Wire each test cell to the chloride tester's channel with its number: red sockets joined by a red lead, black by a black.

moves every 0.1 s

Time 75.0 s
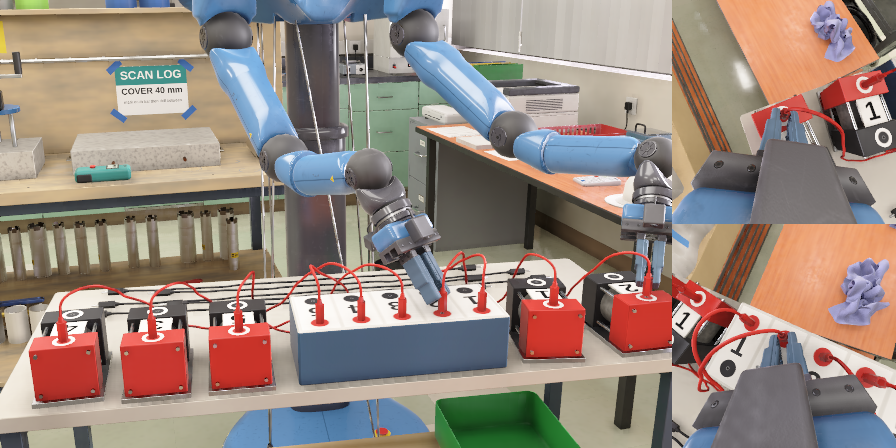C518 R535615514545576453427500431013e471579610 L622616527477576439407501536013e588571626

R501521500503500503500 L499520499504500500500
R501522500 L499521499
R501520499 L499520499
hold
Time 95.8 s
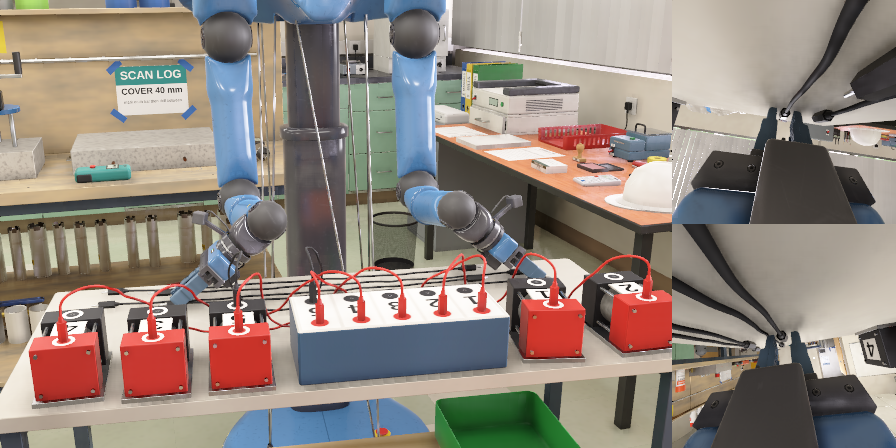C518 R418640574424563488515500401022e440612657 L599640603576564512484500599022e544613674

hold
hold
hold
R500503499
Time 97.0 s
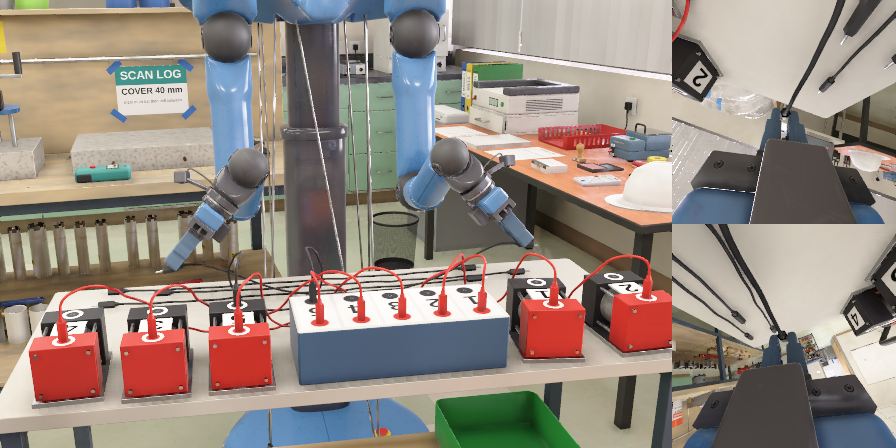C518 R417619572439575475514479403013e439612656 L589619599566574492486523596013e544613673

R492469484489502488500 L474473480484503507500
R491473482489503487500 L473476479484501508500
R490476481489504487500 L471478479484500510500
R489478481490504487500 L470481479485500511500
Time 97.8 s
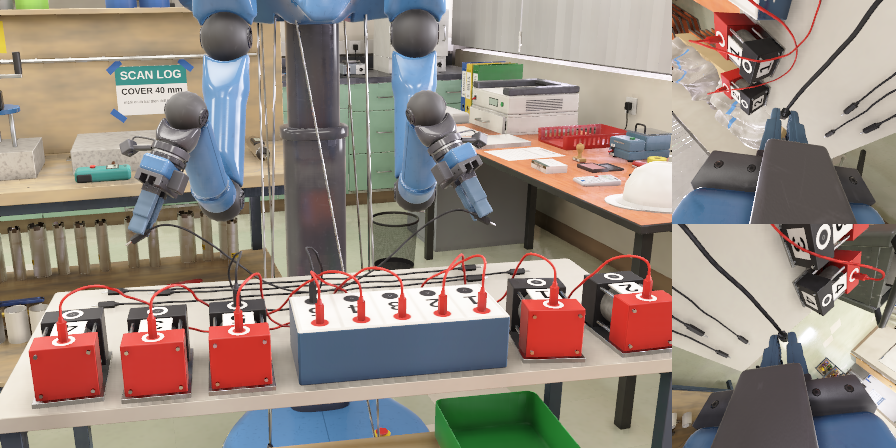C518 R408600556468584456487450414013e432607637 L563601580541581457471556578013e541610662

R488490478494506485500 L469489478490497515500
R488491478495505485500 L469490477491497516500
R488493478495505484500 L469492477492497517500
R488495477496505484500 L468493476494497518500
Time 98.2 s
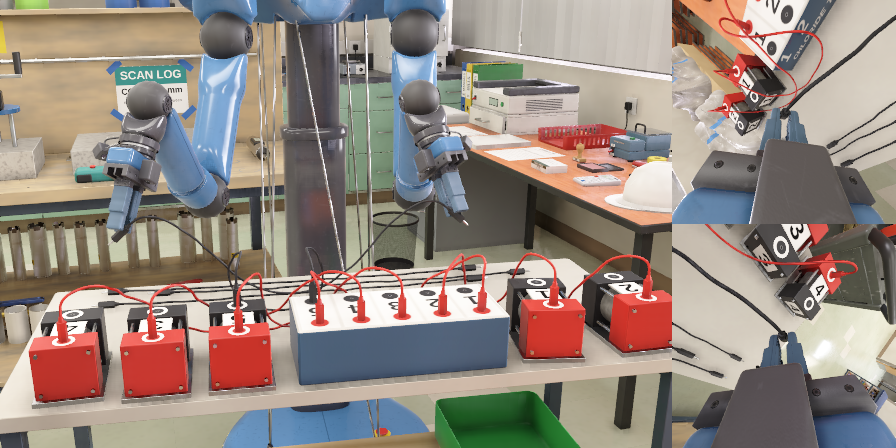C518 R402596546484586451467449420013e425602629 L549597570524582448453556568013e540607655

R488496477498505484500 L466493475495496518500
R489498477500505483500 L465495474497496518500
R489501478502504483500 L463497473499496518500
R489503479504504484500 L462499472501495518500
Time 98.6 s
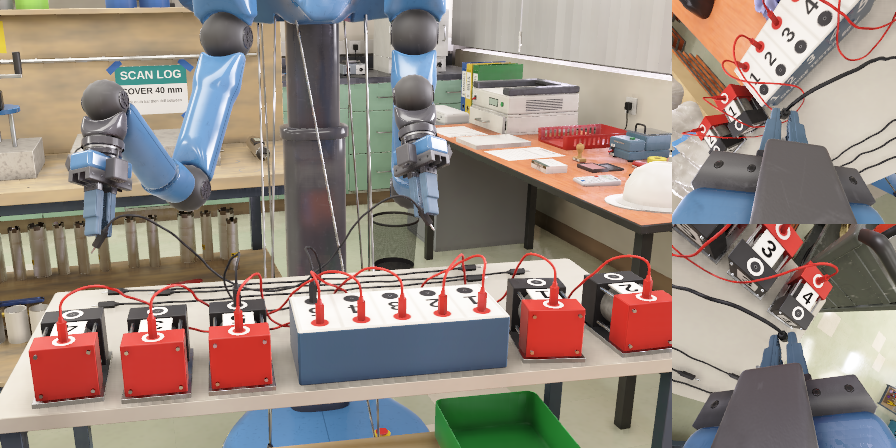C518 R397595535503588452450460424013e417595621 L533595559504584446435543562013e537603646

R490504480505504484500 L461500471503494517500
R492506481505503484500 L461504469506494516500
R493508482505503484500 L461508468508494515500
R494510482505503484500 L463512468505493515500
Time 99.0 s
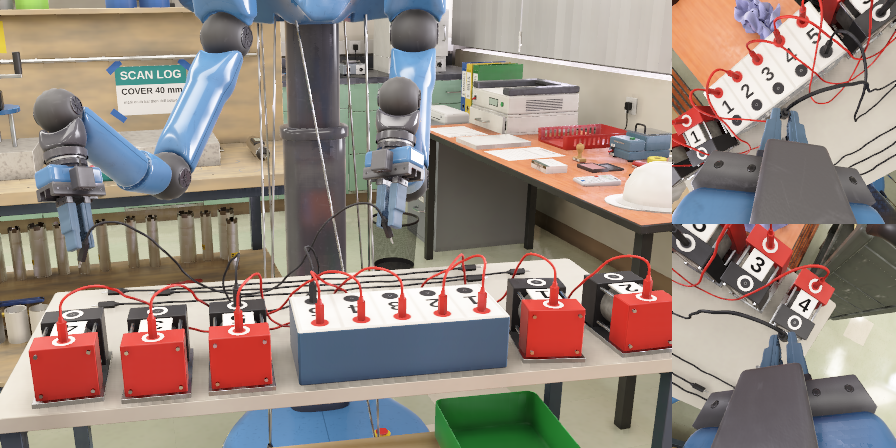C518 R393598527523588458438480424013e409587614 L516597545488587453421520558013e533595634

R495511483503504484500 L466515469500493516500
R496512485500505485500 L475516474496493514500
R498512487498505487500 L484514480493493512500
R499512490497505490500 L491514486493495510500
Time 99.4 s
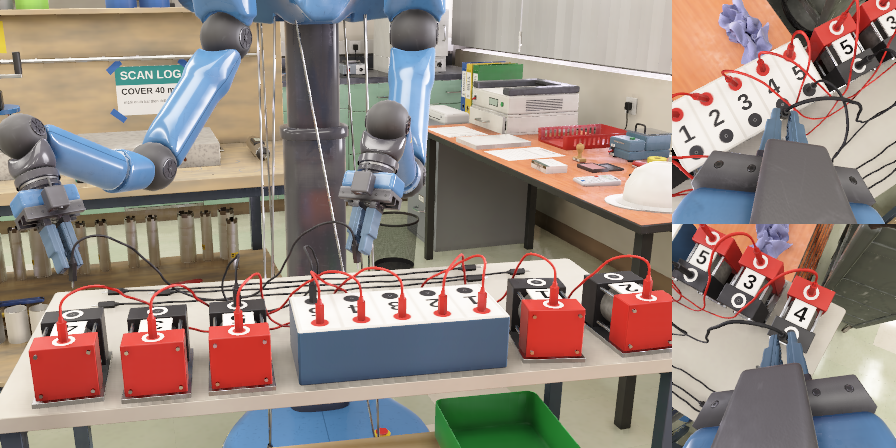C518 R391604519540581457431496428013e403582611 L504603534475582448412504548013e531594633

R500512492497504492500 L495514490494496507500
R500511495 L498512493496497504500
R500509497499501499500 L500510496
R500507498 L501508498499500500500
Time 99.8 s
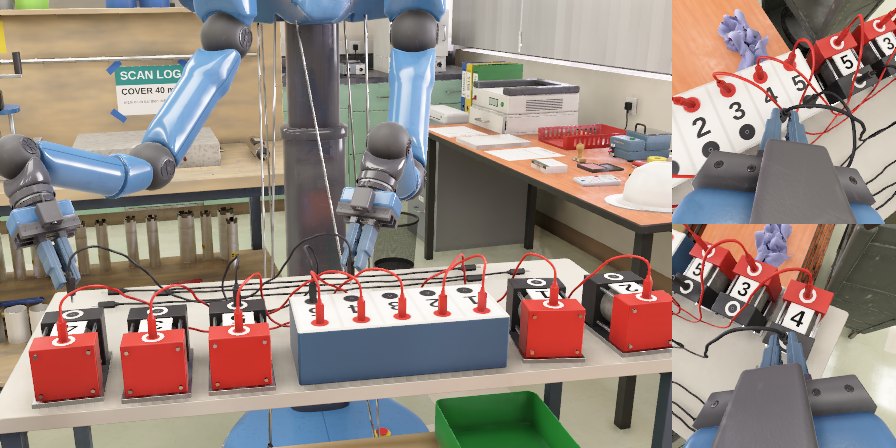C518 R391609517544577453428499431013e403583612 L502609530471577443410500544013e532596635

R500504500 L501505500
R500502500500500500500
L500501500
R500500500
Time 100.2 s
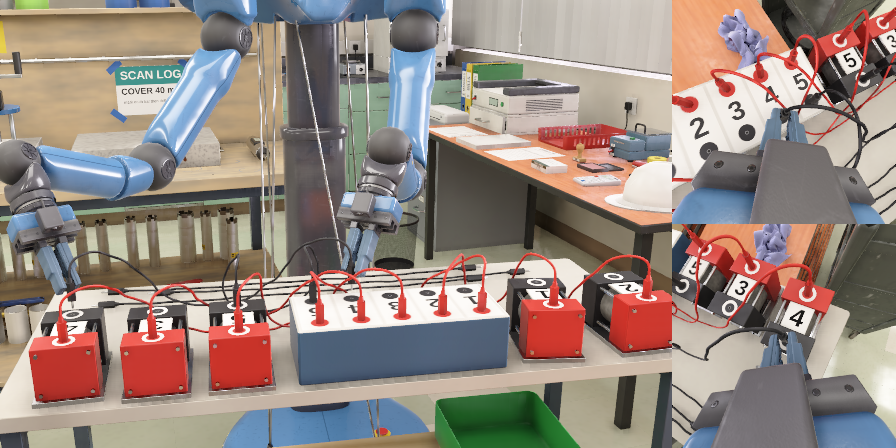C518 R391610516544577453427500431013e403583612 L502610530471577442410500545013e532597636

hold
R500500501
hold
hold
R499502501501500499500 L501503500500500501500
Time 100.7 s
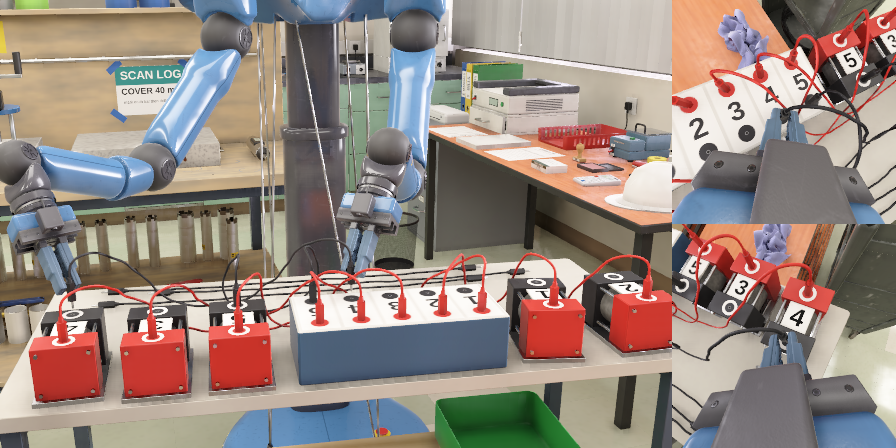C518 R391611517544577453428500431013e403583612 L502610530471576442411500545013e532597636

R498505501 L501506499
R499506500501500499500 L500507499
R500506500 L500506500
R500506501 L500506500
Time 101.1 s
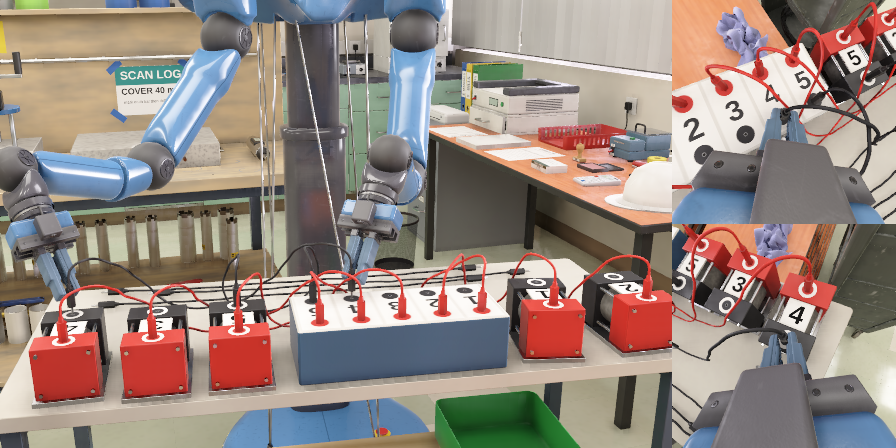C518 R391613516545577454428502431013e402582612 L502614529471576442411499545013e533597637

R500506501 L500506501
R500504501 L500504501
hold
hold
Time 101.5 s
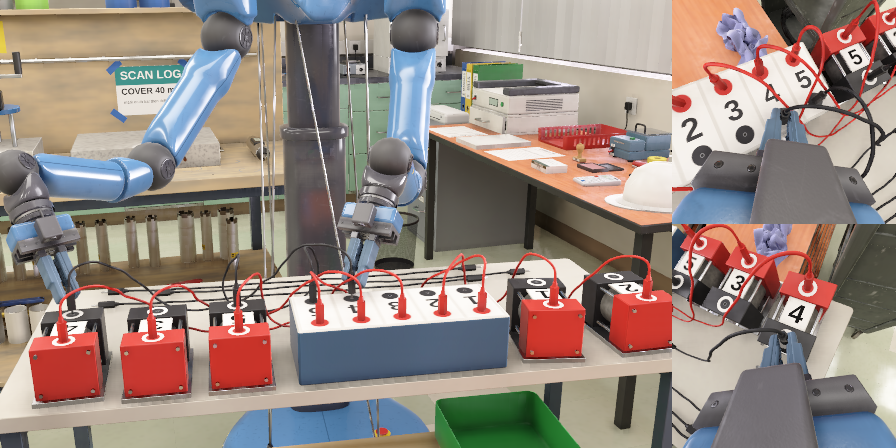C518 R391614517545576454427501431013e402583613 L502614529471576442411500545013e533597637

R501508500501500501500 L500509500502500500500
R501514500502500502500 L500515500502500499500
R501516500 L500517500502500499500
R501518500503500501500 L500520500504500499500
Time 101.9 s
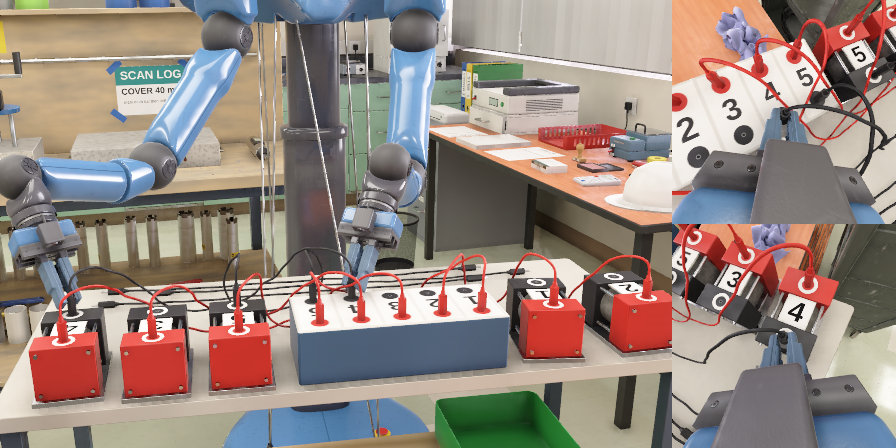C518 R391616517544576453427500431013e403583613 L502617529471576441410500545013e533598638

R501518500 L500520499
R501520500504499502500 L499520499505500498500
hold
L500518500
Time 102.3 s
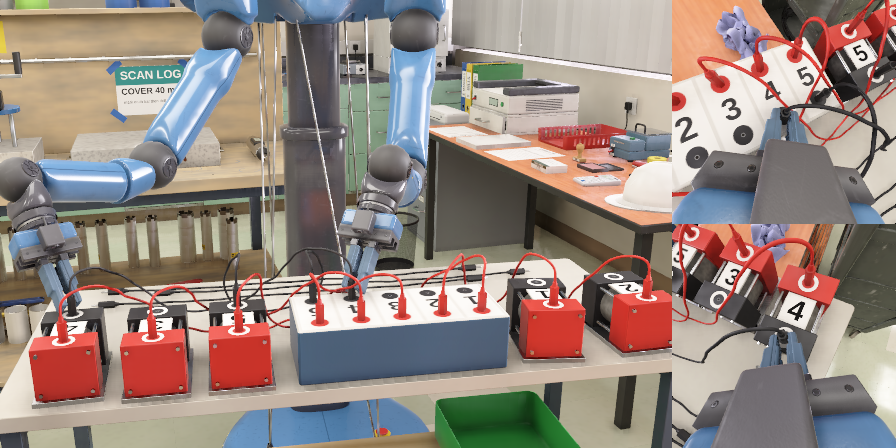C518 R390618517544577453427499431013e403583612 L502617529471576441410500544013e533597637

R501509500504500500500 L500512500504500499500
R501503500503500499500 L500506500503500500500
R501499500 L500502501
R501497500501500500500 L500500501502500500500
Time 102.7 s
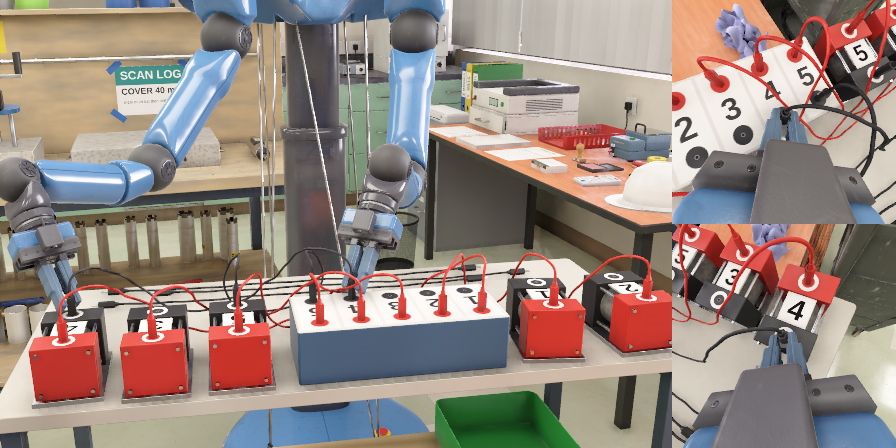C518 R390618517544577455427501431013e403583613 L502617529471576442410499544013e533598638

R501496500
L500499501
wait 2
R501496501499499499510 L500500501500500500514
R501496501499500499509
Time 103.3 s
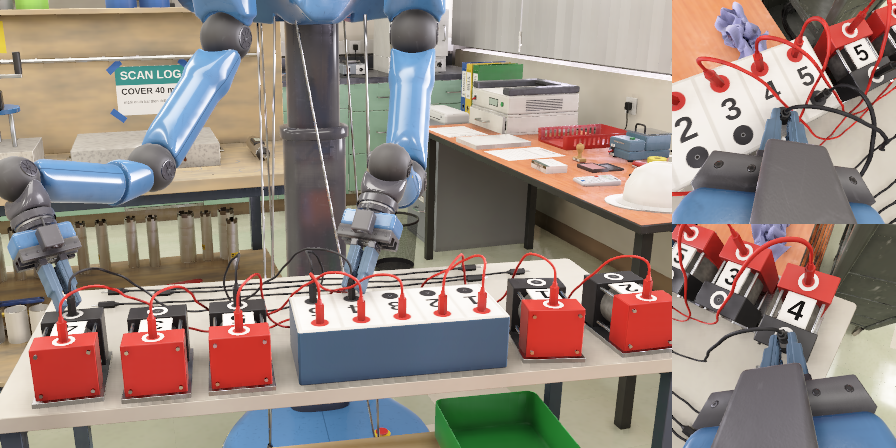C518 R390618517544578455428502431013e403583612 L502617529471577443410499544013e533598638

R501496501499500499500
hold
hold
L500500500
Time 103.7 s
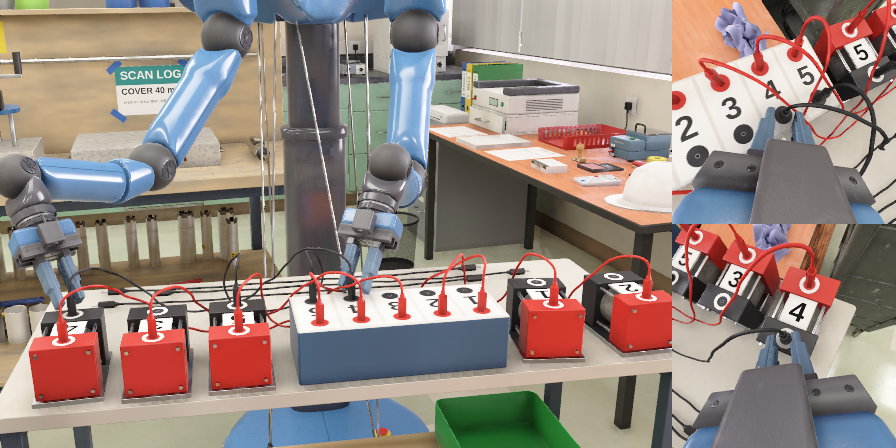C518 R391616517545577455428501431022e403583613 L502617530471577443410499544027e533598638

R497497503 L501495504
R495488509500500501500 L505486511500501499500
R493481514501498504500 L509481518502503496500
R493480518503495509500 L512480523506506491500
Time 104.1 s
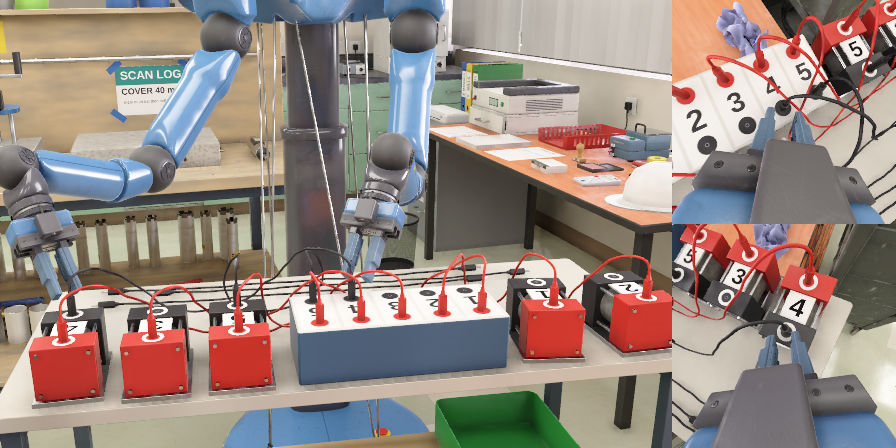C518 R389612520543579456428500430022e402584614 L504612534472578444411501546027e533598639

R493483519503494513500 L515482526507509487500
R494486519502494515500 L518484528507510485500
R496488519501494516500 L521486530505509485500
R497490519499495516500 L523487532500509485500
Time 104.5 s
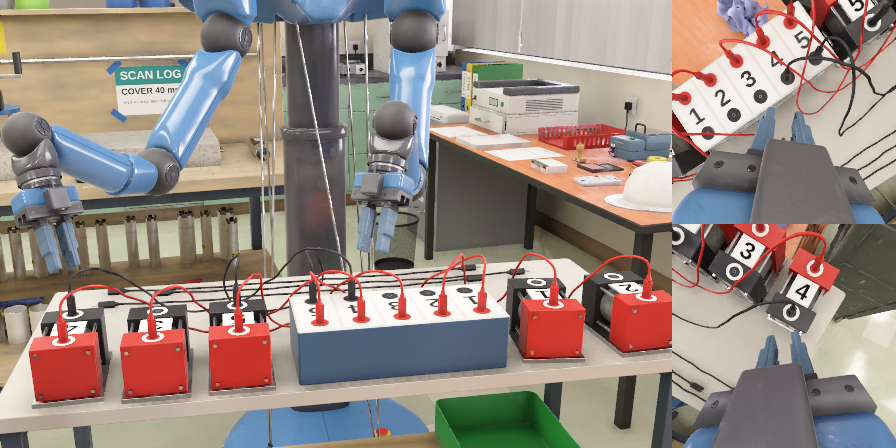C518 R386605529528588462436487424022e404587615 L512605546483587455420514558027e533598638

R497491519497496515500 L525489534497509484500
R497492519496497515500 L525491533495509484500
R498493519496497516500 L524494530494509484500
R499495519497496516500 L524497529495508484500
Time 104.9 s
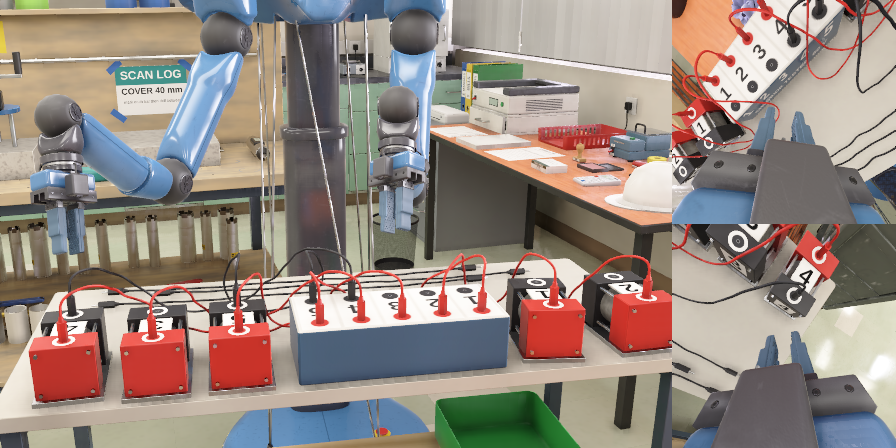C518 R385602537508590458446469422022e410593621 L523601560497586449435537566027e535604648

R499497519498496515500 L523499527498507483500
R500498520499496515500 L522500526500507483500
R501499520501495516500 L522501525501507483500
R501501520503495516500 L521503524502507483500
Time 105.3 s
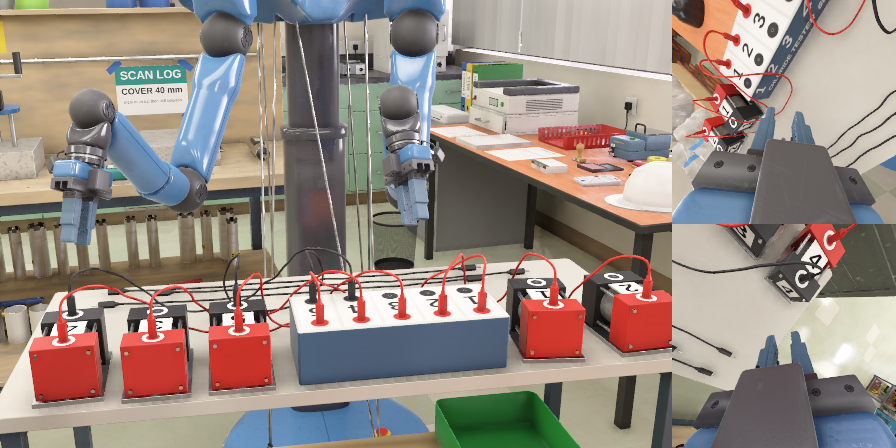C518 R385601546490590457460456419022e416599627 L533601572512584447454552572027e536608658

R502502520504495515500 L520505523504506483500
R502503520505495514500 L519506522505506483500
R502505520506495514500 L518506521506506483500
R502507520507495514500 L518507521507505484500
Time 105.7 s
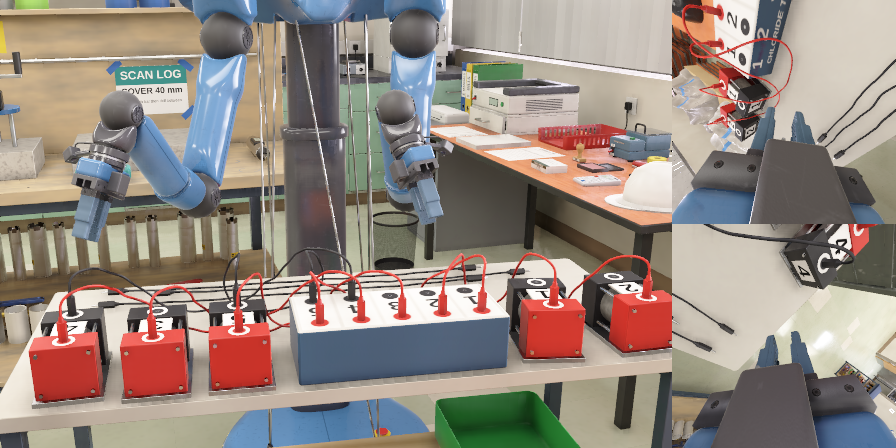C518 R386602555473588462477456413022e422604633 L542603581529582450476556579027e537611666

R502508519507495514500 L517509521508505484500
R503509519508495514500 L517510520508505484500
R503511519509495513500 L517511519509505485500
R503513518510495512500 L517513519510505486500
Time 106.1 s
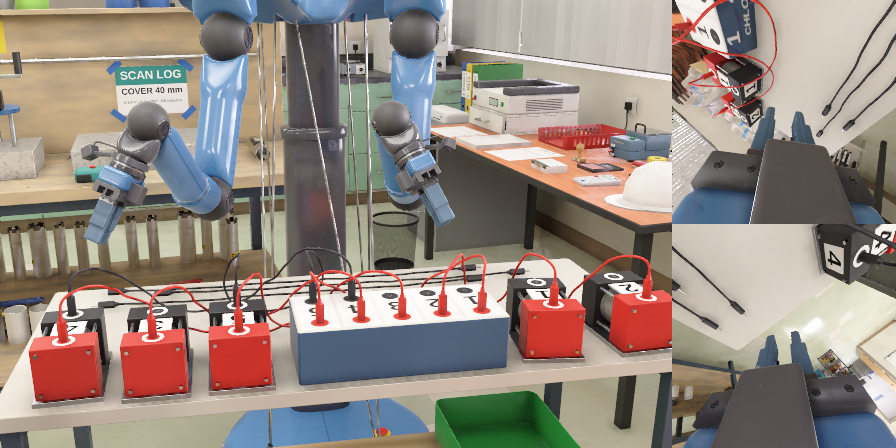C518 R387606563457585470493464407022e427608640 L550608590545579457495550587027e539613675

R503516517511496512500 L516515518511504486500
R503518517511497511500 L515517518511503486500
R503521516511497511500 L515520517512503487500
R503524515512497511500 L514523516513502487500
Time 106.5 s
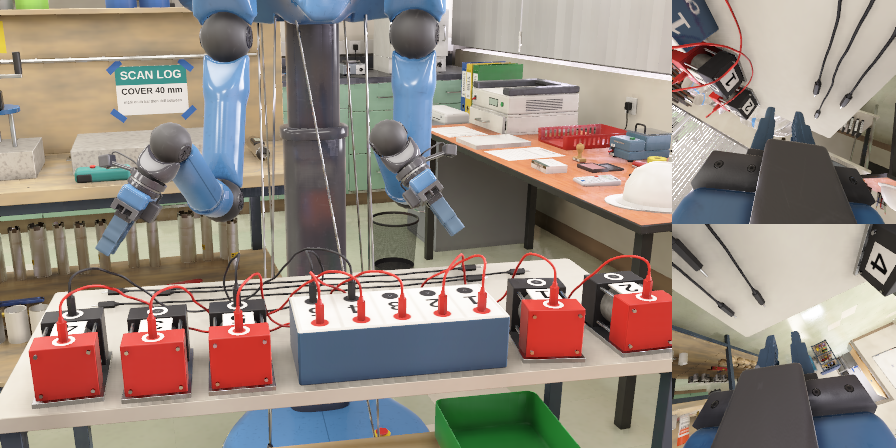C518 R389614571444581482503480402022e432610648 L557615598559574467510534594027e540614683

R502527512511497512500 L513526514514500488500
R501529509509496513500 L510527512514498490500
R501529506506495513500 L508526510514497491500
R501526503504495511500 L505523507512497492500
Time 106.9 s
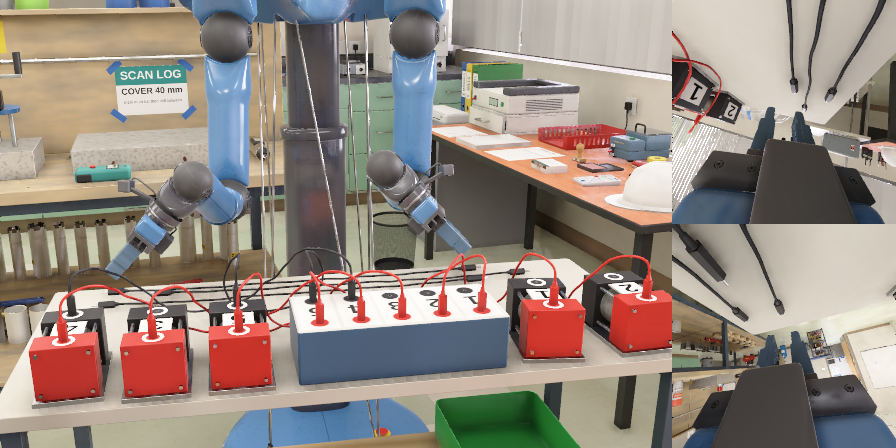C518 R390627575430571489511495401022e435612657 L562627603571568484512511599027e541614685

R500521501503496508500 L503519503509497494500
R500516500502497505500 L501515502506497497500
R500510500501499503500 L501510501504498498500
R500504500
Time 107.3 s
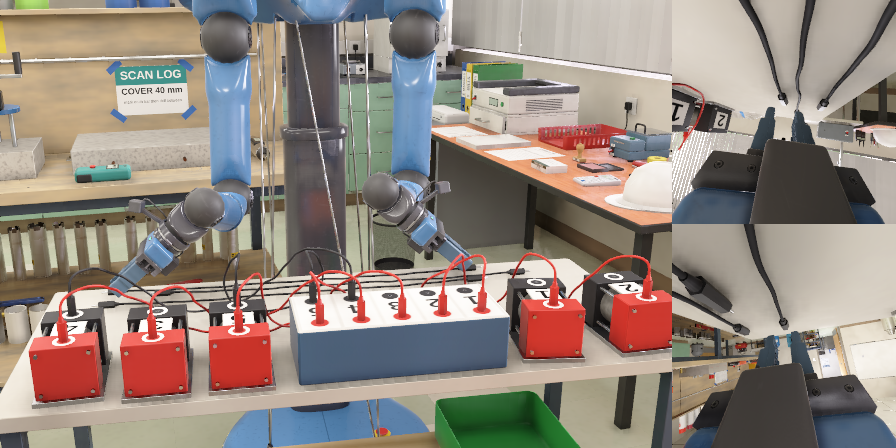C518 R390634575424564488516500401022e435613660 L563634604577564494508500600027e540614683

L500501500
hold
hold
hold
R494504498499500500500 L504503497
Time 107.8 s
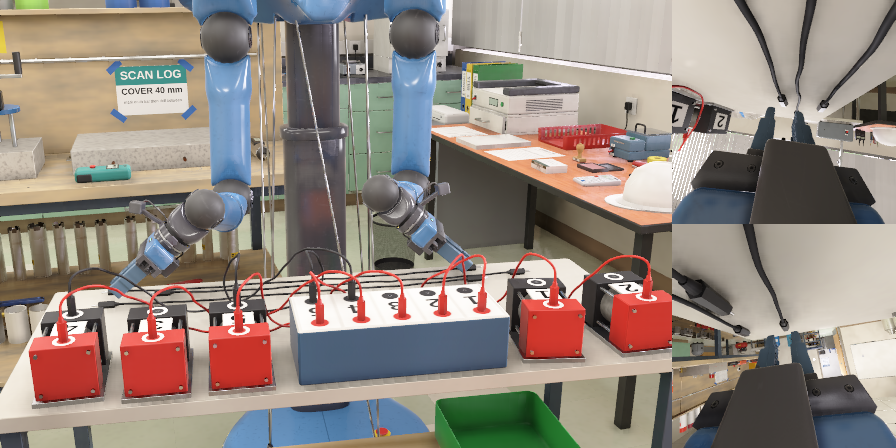C518 R389635575424564488516500401022e435613660 L563635604577564494508500600027e540614683

R489509496 L509507495499500501500
R490511497 L508511496
R494510498 L506513499
R497508500 L503510500
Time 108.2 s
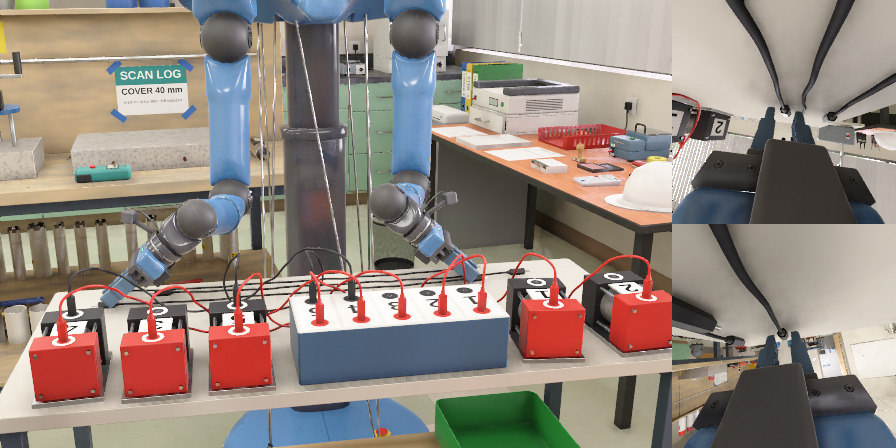C518 R385639574424564488516500401022e435613660 L566640603576565494508500600027e541614683

R499505500 L501505501
hold
hold
R501500500500500500478 L500501500500500500474
hold
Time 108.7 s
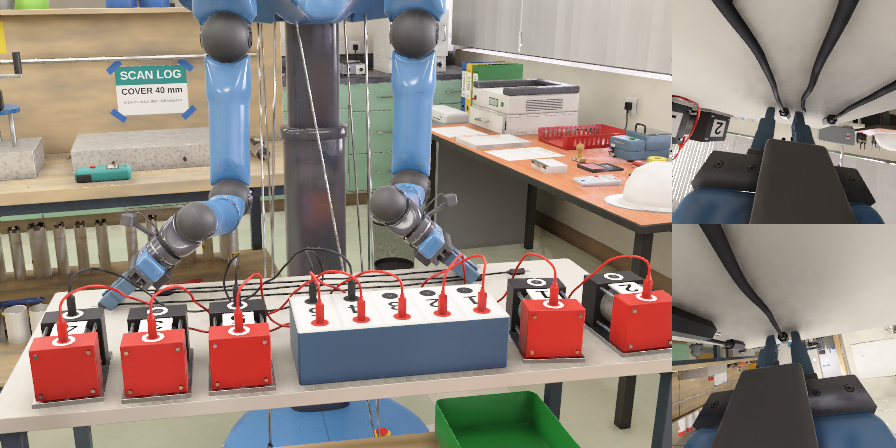C518 R385640574424564488516500401022e435613660 L566640603576564493508501600026e541614683

hold
R500500500
hold
hold
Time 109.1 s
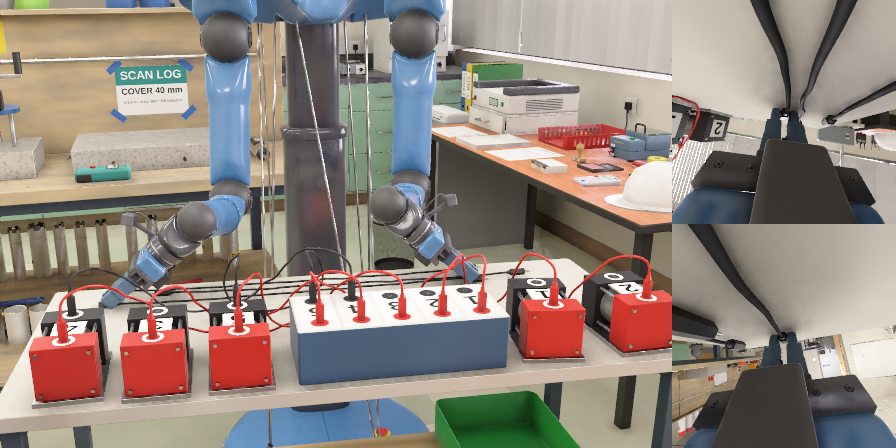C518 R386640574424564488516500401013e435613660 L566640603576564493508501600013e541614684

R500498500 L500499500
R501489501 L499489500499501501500
R502478501499501498500 L497478500497501502500
R504468501497503492500 L493469498492502505500
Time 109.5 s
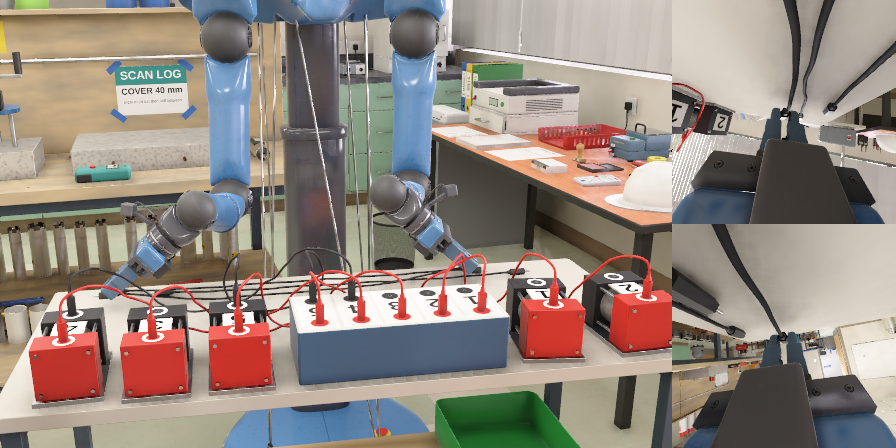C518 R386634574426566488515498401013e435613660 L565634603574566490509505599013e541614684

R507462500495506487500 L491464494487503508500
R510460495493505486500 L489463490485503510500
R511462491491504486500 L487465487485502511500
R512466487488503488500 L486467484485500512500
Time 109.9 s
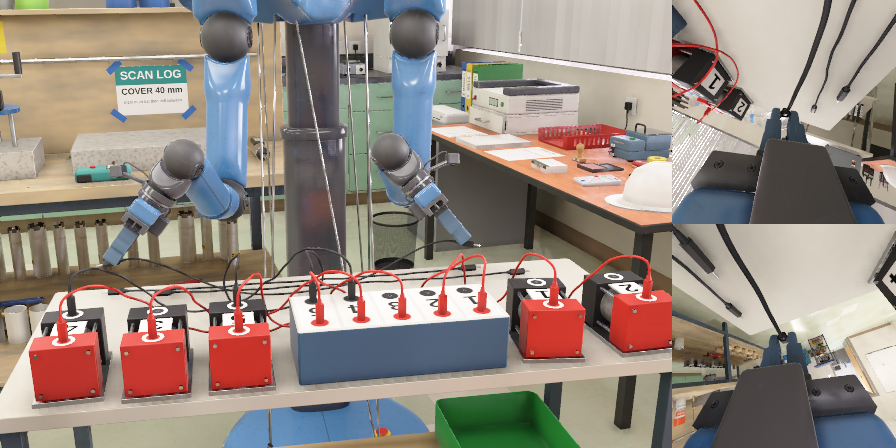C518 R391616572441579483506483402013e433611651 L560618598562573471510528595013e541614683

R512469484486501489500 L485470481485499512500
R513473483486501489500 L485474480486498512500
R513476482487502489500 L485477480487497513500
R513480481488502488500 L484480479488496514500
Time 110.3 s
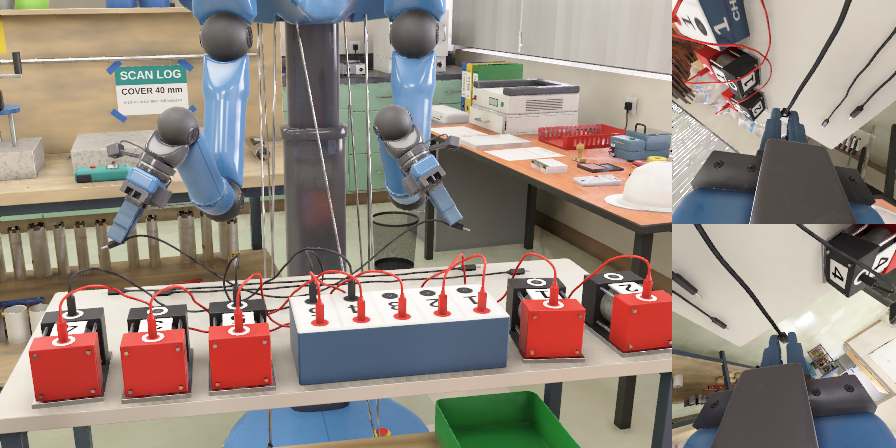C518 R396605564453582467499462408013e432609644 L553606589548577458499549587013e539613675

R513482481489503487500 L484482478489495515500
R513485481490504486500 L485485478490495516500
R513487481491504485500 L484487478491495516500
R513489481491504485500 L484488478492495516500
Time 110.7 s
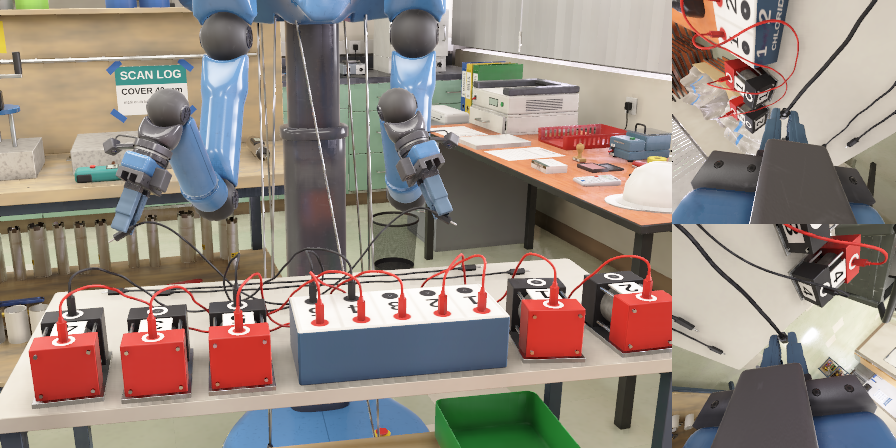C518 R402598555469584456484450415013e430606637 L545600579533580450479558579013e537611665

R513490480492504485500 L484489478493494516500
R513492480494504484500 L484490477493494517500
R513493480495504484500 L484491476494494517500
R513495480496504483500 L484493475495494517500
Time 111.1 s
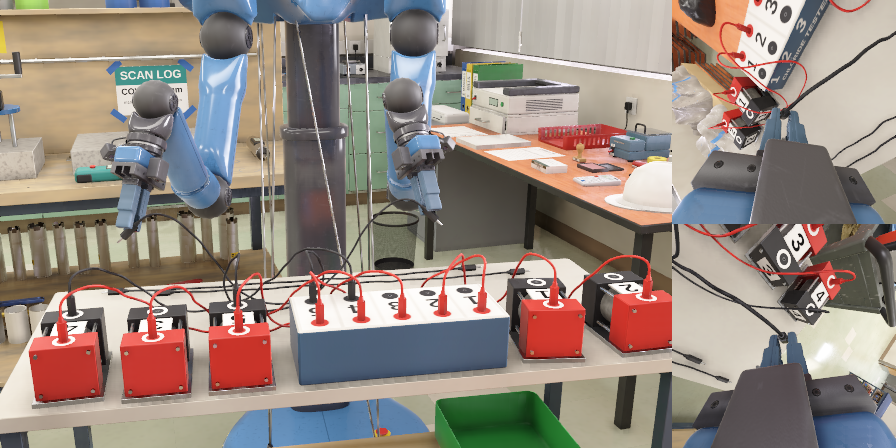C518 R408595546487585450466448421013e427603630 L538596569517582445457556570013e537607656

R514497480497504483500 L483494475497494518500
R514498480499504483500 L483496475499494518500
R514499480500504483500 L483498473500494517500
R514502480502504483500 L483500472502493517500
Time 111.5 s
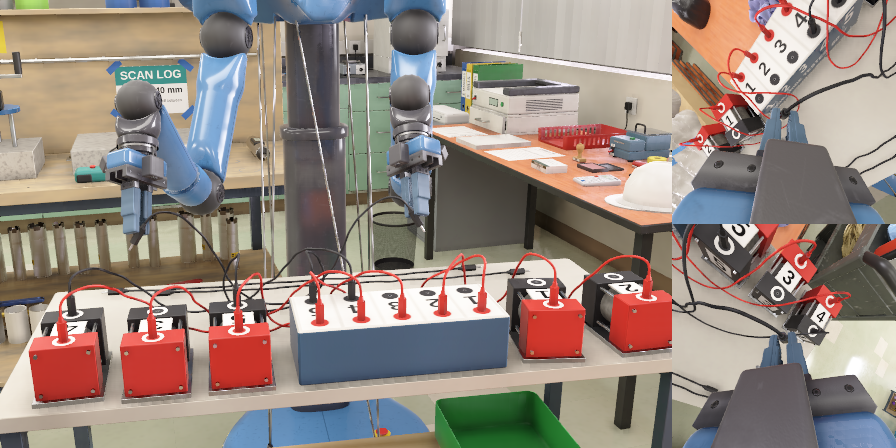C518 R414595537506586449449459425013e424599624 L530595557500584445437542565013e537603646

R513504481504504483500 L483502472505493517500
R512506482506503484500 L483505472506492516500
R512508482507503484500 L484508472506492515500
R512510482506504484500 L485512473504492516500
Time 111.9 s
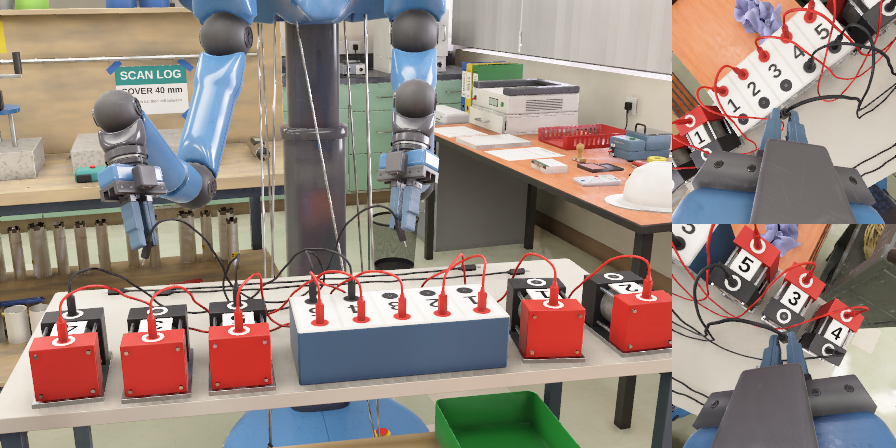C518 R419598528525586456437481425013e421594618 L523598544485587453421519559013e537597636

R511512483505504484500 L487514474500491516500
R509513485503504486500 L490515478497491514500
R507514487500504487500 L494514483494493512500
R505513490498504489500 L496514487494494510500
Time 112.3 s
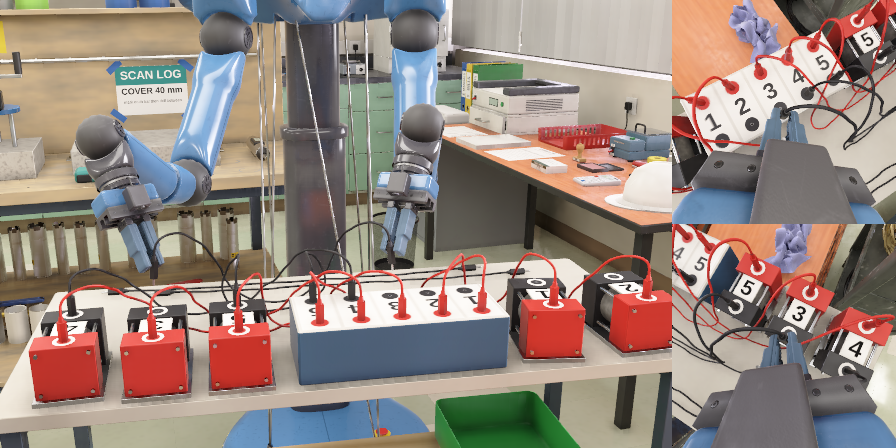C518 R423605521541580457430497429013e419592616 L519604535474580447412503548013e538596635

R504512493497504492500 L498513491495495508500
R503511495498503495500 L499511494497497504500
R501509496 L500510496
R500506498 L500507498499500500500
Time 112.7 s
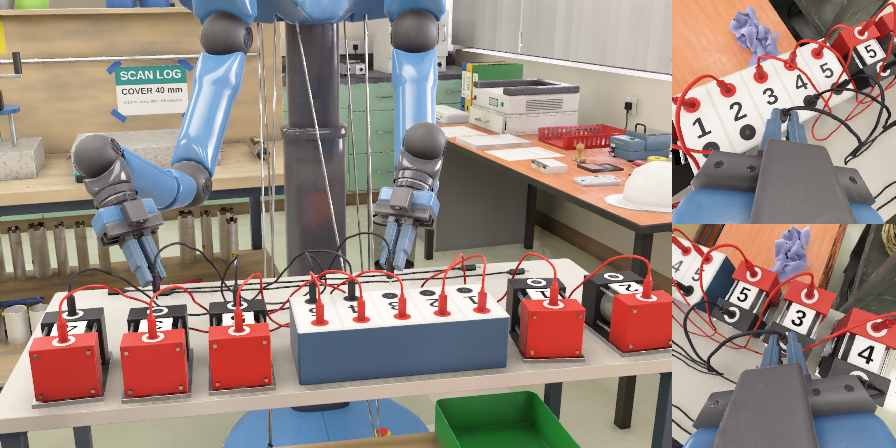C518 R424609519544577453427500431013e419594618 L518609532472577443411500545013e539598638

R500504500 L500504500
R500503500 L500502500
L500501501
hold
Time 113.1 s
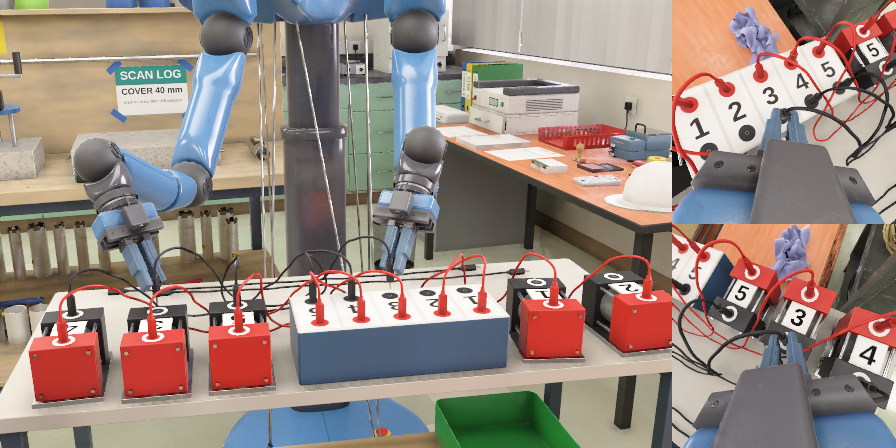C518 R424610519544577453427500431013e419594618 L518610532471577442411500545013e539599639

hold
L500500500
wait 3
R500500501
hold
R500499501
hold
hold
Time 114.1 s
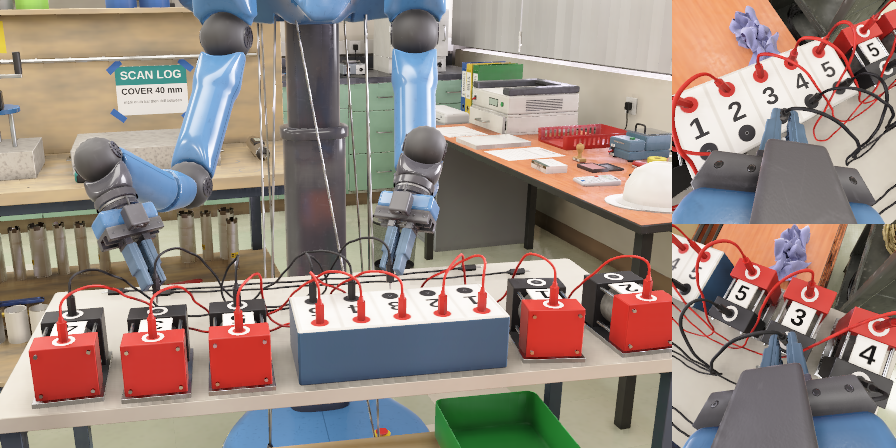C518 R424610519544577453427500431013e419594618 L518610532471577442411500545013e539599639

hold
R500503500 L500503499500500501500
R500506499500500499500 L500505499501500502500
R500507499 L500506499
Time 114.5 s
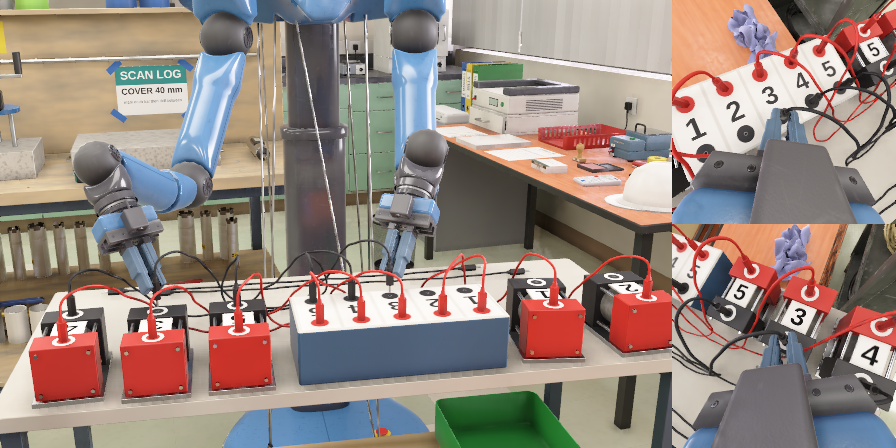C518 R424612519545576453427501431013e419594618 L518612532470577443411498545013e539599639

R500506500 L500506500
R500506500 L500507500
R500506500 L500506500
R500504501 L500504501
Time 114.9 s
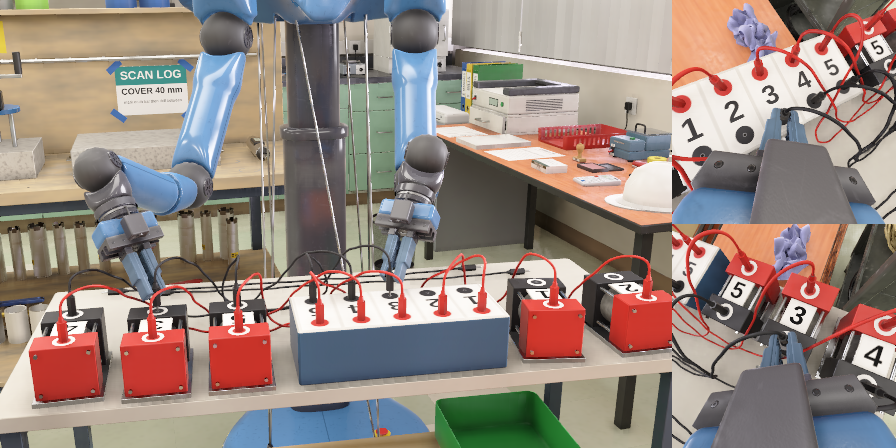C518 R424614519545576453427500431013e419594619 L518614532470576442411499545013e539599639

L500504501
hold
R500503500 L500503501501500500500
hold
R500503500 L500504500
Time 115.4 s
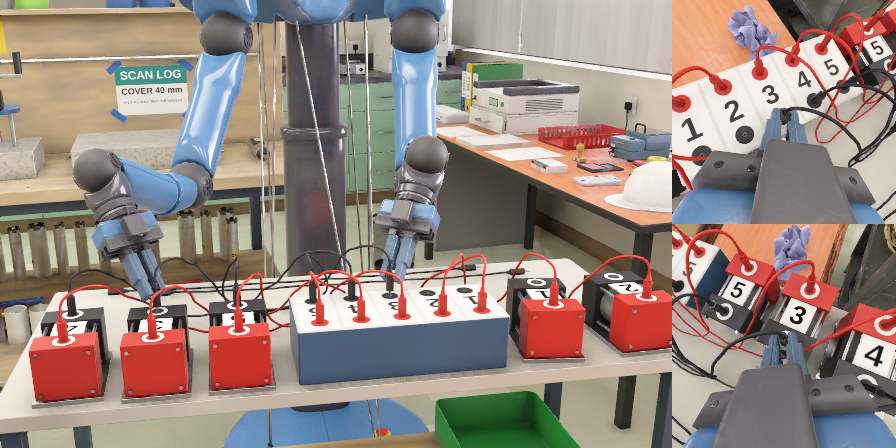C518 R424614519545576453427500431013e419595619 L518614532470576442410499545013e539600640

R500508500 L500509500502500500500
R501514500502500501500 L500515500503500499500
R501518500503500502500 L499518500
R501520500 L499521500504500499500
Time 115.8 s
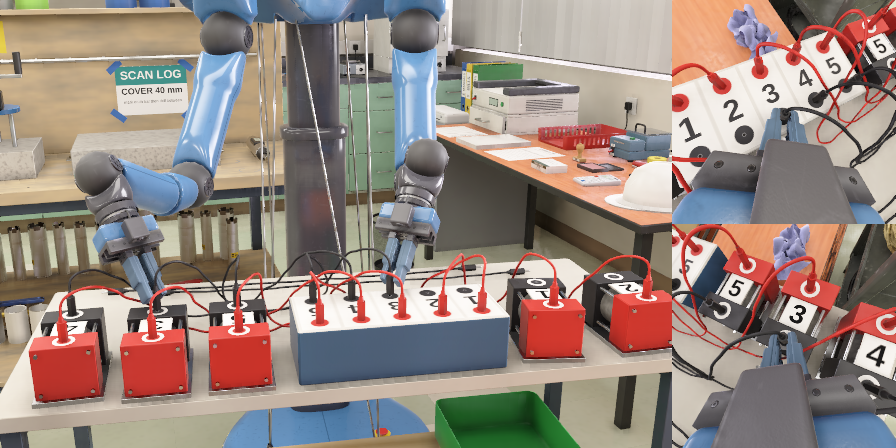C518 R424616519544576452427499431013e420595619 L518615532470575441410499544013e539600640

R501522499504499502500 L499523499
R501520499 L499521498
R501519499505500501500
R501517499 L499517499
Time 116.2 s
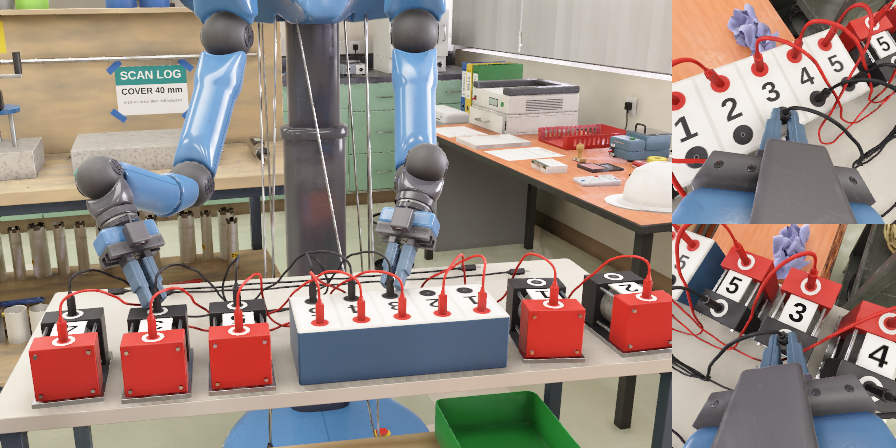C518 R424617519544576452427499431013e420595619 L518617532470575441410499544013e539600640

R501511500504500501500 L499511500
R501505500503499500500 L499505500504500499500
R501501500 L499502500503501500500
R501499500501500500500 L499499500501501500500
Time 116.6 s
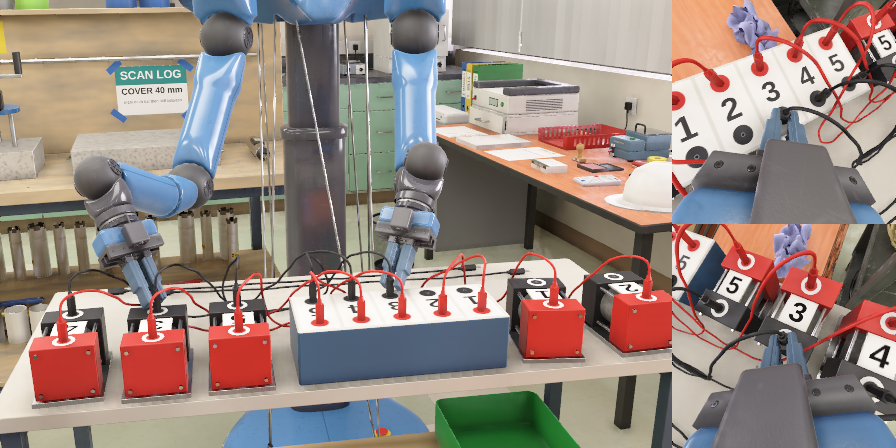C518 R424617519545577454428501431013e419595619 L518617532470577443410498544013e539600640

R501498500
hold
hold
R500498501500500499510 L499499501500500501510
